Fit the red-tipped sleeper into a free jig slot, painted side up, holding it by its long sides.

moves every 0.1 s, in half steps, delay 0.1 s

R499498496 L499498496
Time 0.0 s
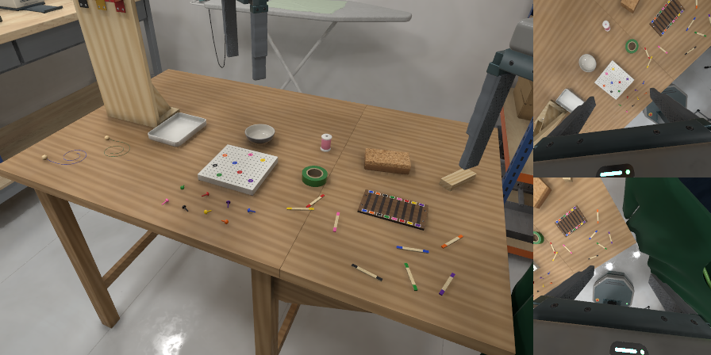C538 R570569327500600500543500409128e564511243 L489570430500600500543500410128e407478422

L497498497
L496496498
L493494504501498499500
R499498499 L487492509501496499500
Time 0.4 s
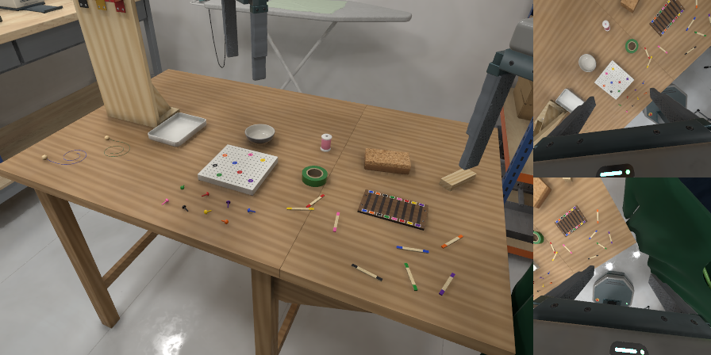C538 R570569327500600500543500409128e564511243 L488569430500600500543500410128e406478422

L480492513501494499500
L472492520503492500500
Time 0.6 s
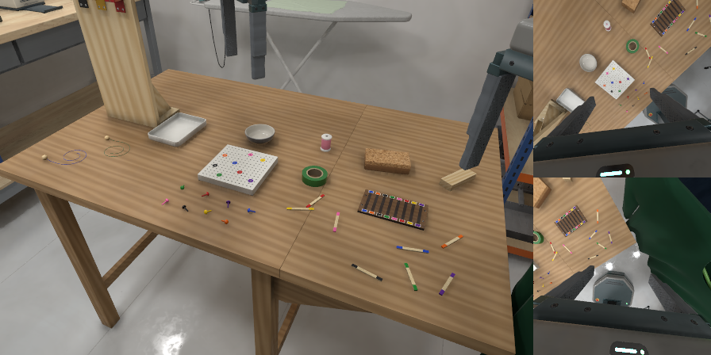C538 R570569327500600500542500409128e564511243 L488569431500600500544500410128e405478422

L468492524503492500500
L463490528503490500500e470504500
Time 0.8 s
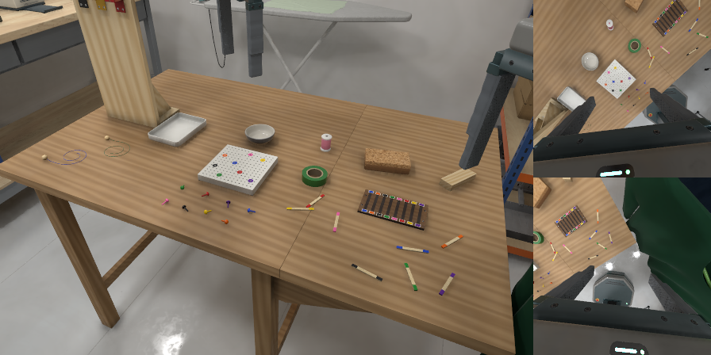C538 R570569328500600500543500409128e564511243 L485569433500600501546500411128e402479422

R499498496 L456490532501488499500e465506500
L449490533501486499500e459508499
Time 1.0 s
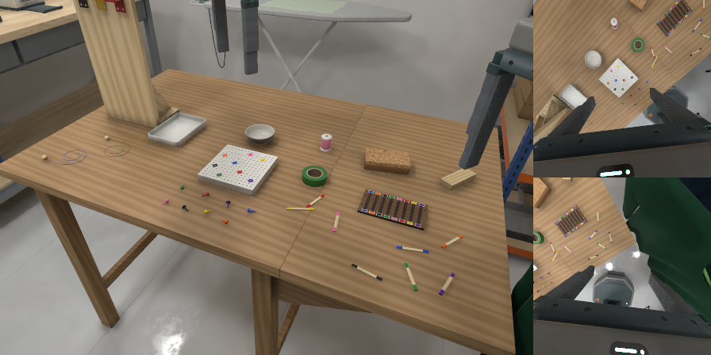C538 R570569328500600500543500409128e564511243 L483568436501600501548501412128e399480422

L445492534501486499500e455514501
L442496534501484499500e452518501
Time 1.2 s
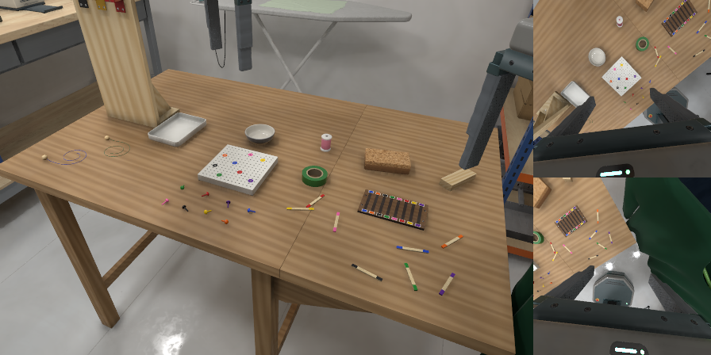C538 R570569327500600500543500409128e564511243 L479568438501600501551501414128e394481422

L439500534501484499500e449524500
L438504532501482499500e446528500
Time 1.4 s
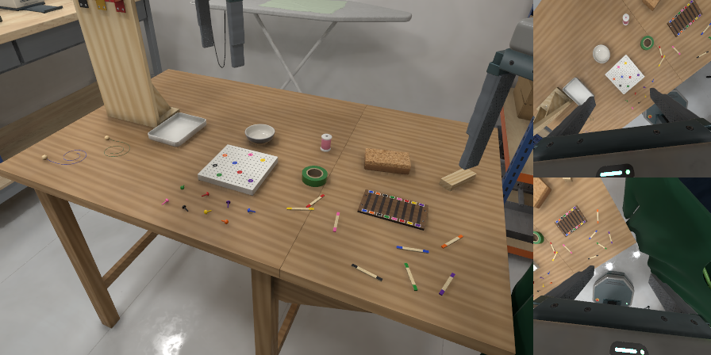C538 R570569327500600500543500409128e564511243 L474567441502600502555500416128e390483422

L436508528499482499500e448534502
L438512527499482499500
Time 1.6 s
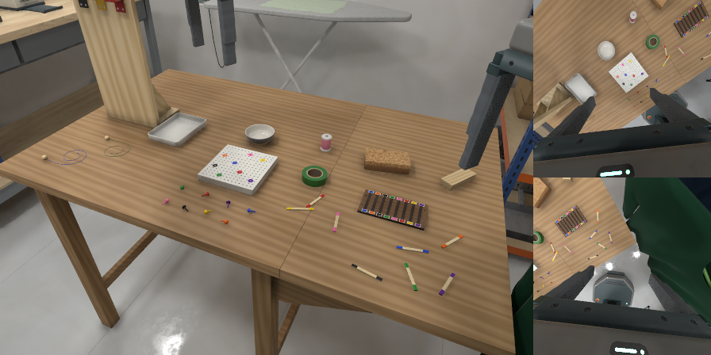C538 R570569328500600500543500409128e564511243 L469568444503600502559500419128e384486422

L438518524496484498500
L441524518496484498500
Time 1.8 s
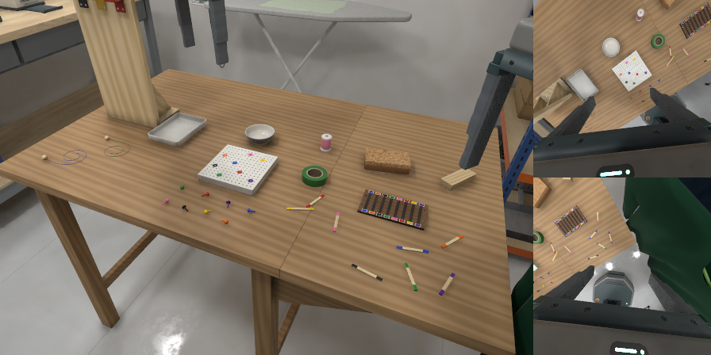C538 R570569327500600500543500409128e564511243 L464569447503600501563499422128e380489422

L444530513494484500500
L450536508494486500500
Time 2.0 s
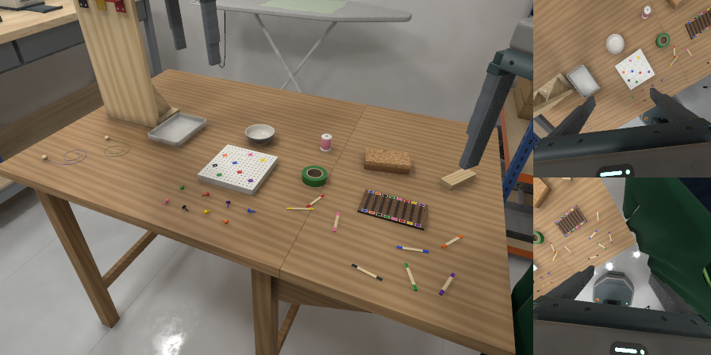C538 R570569327500600500543500409128e564511243 L460571448504600500566497425128e375494422

L457540504493488498500e466564504
L465544497493490498500e470574506
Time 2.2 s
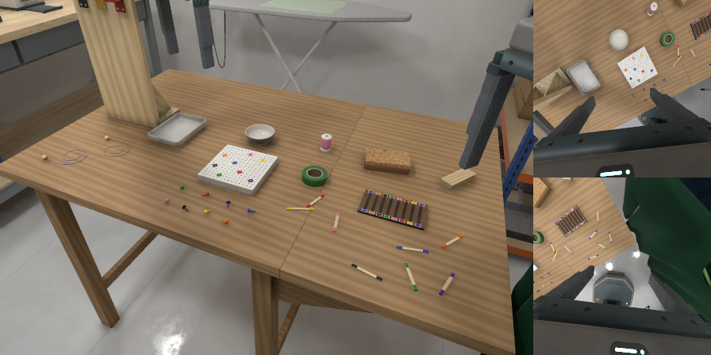C538 R570569328500600500543500409128e564511243 L456574449504600498569496428128e372499422

L475548490490490498500e481582509
L487550485492492500500e491584511
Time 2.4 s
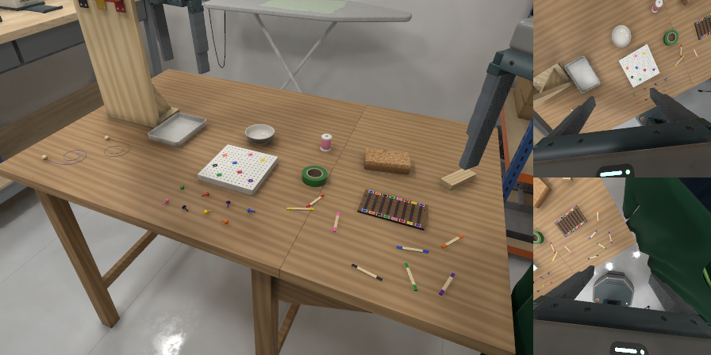C538 R570569327500600500543500409128e564511243 L453578449505600496571493430128e369505423

L495552480492494500500e499584511
L507552475492498500500e506590513
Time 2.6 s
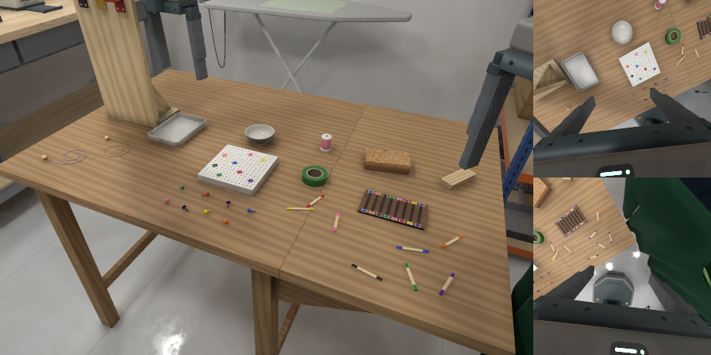C538 R570569328500600500543500409128e564511243 L453582449506600493573491432128e368510423

L515550472492500500500e515594513
L527546467492502500500e523598517
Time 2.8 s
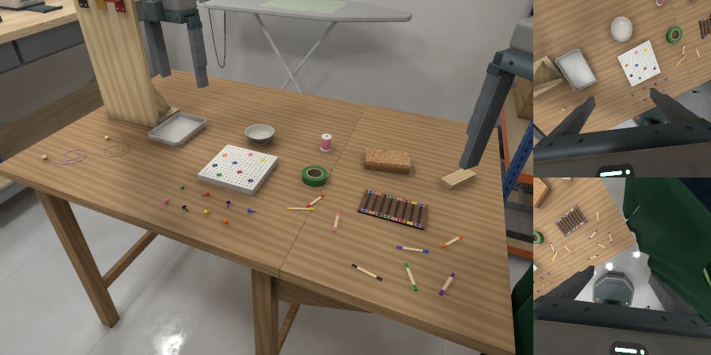C538 R570569327500600500543500409128e564511243 L453586447506599491573489433128e369516424

L537544466492504500500e535594517
L546538464494506500500e543588515
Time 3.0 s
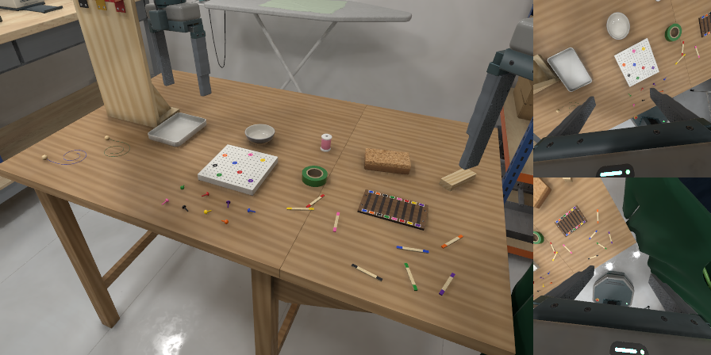C538 R570569327500600500542500409128e564511243 L455590445506599488573488433128e371523425

L553534463494508500500e554580515
L560528462497508500500e559572514
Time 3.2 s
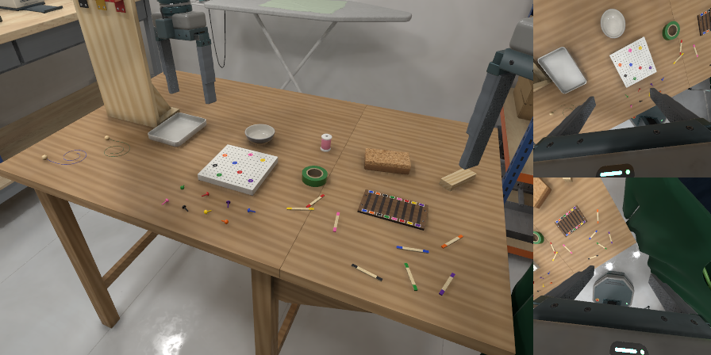C538 R570569328500600500543500409128e564511243 L459594442506599486572486432128e374529426

L564520461499510501500e567560514
L567514461501512501500e569550513
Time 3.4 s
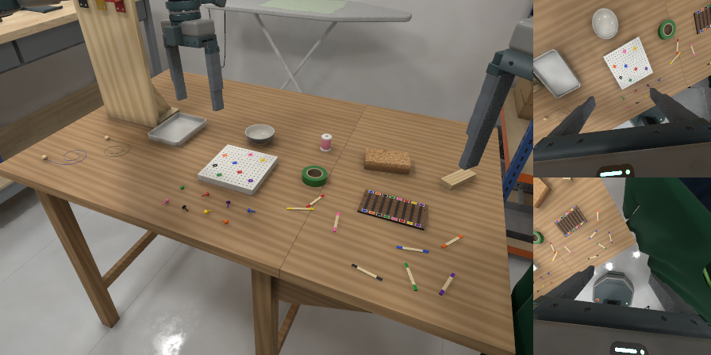C538 R570569328500600500543500409128e564511243 L464596439506599485570486430128e379534427

L568508462501512501500e574540513
L568502462503512500500e575538511
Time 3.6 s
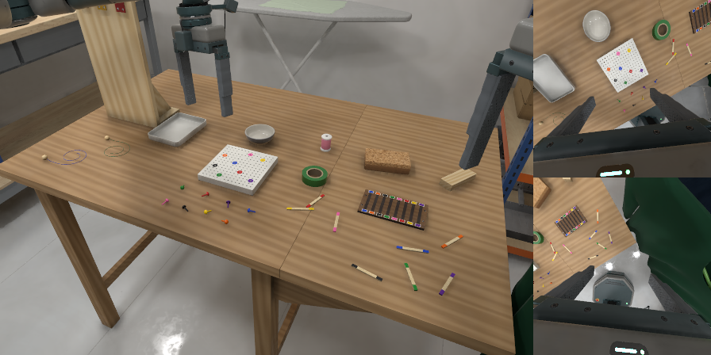C538 R570569327500600500542500409128e564511243 L469597436505599485568486428128e384538429

L568496465504512502500e577526511
L567492466506514500500e576520509
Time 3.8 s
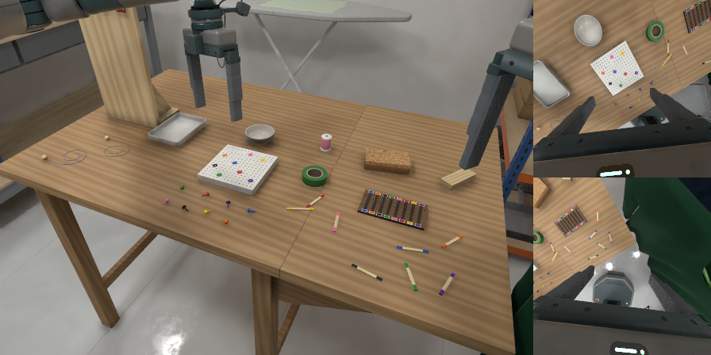C538 R570569327500600500542500409128e564511243 L475598434504599486566487426128e390540429

L565488468507514502500e575514508
L562484470508512500500e573510506
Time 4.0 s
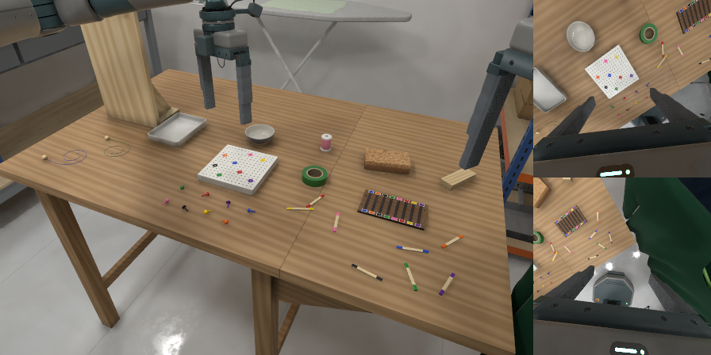C538 R570569328500600500543500409128e564511243 L480597431503599487563488423128e396541430

L559480473508512500500e572504505
L554478476508512500500e568502503
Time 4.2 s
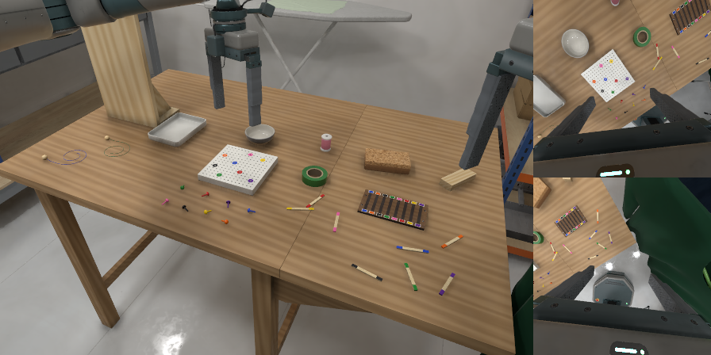C538 R570569327500600500542500409128e564511243 L485596429502599489560490421128e401541431

L549478477510510502500e562496503
L545478478510510502500e561496501
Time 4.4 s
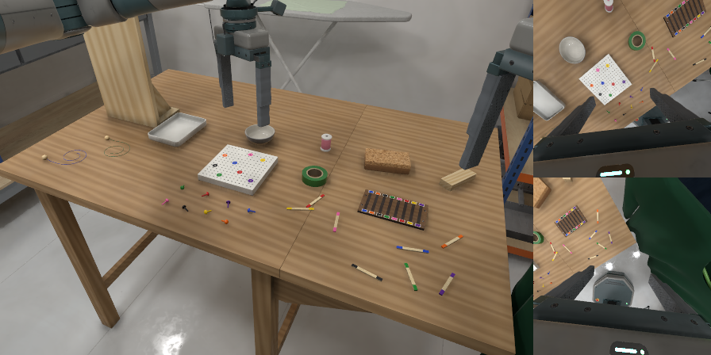C538 R570569327500600500543500409128e564511243 L490595428501600491558492419128e406541431

L540478482508508500500e552492501
L536478483508508500500e547490501
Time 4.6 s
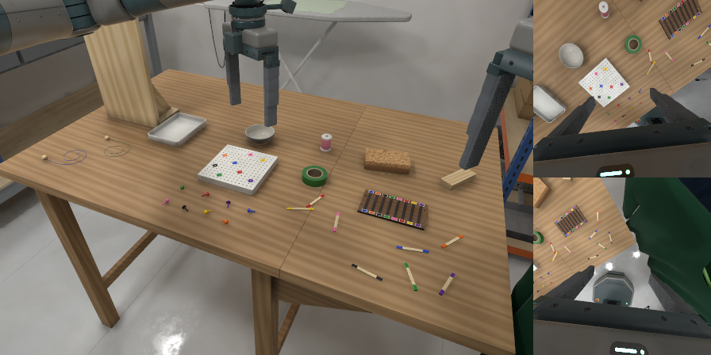C538 R570569327500600500543500409128e564511243 L493593426500600494556495417128e410541431

L530478486508506500500e538490500
L526482487508506500500e540492499
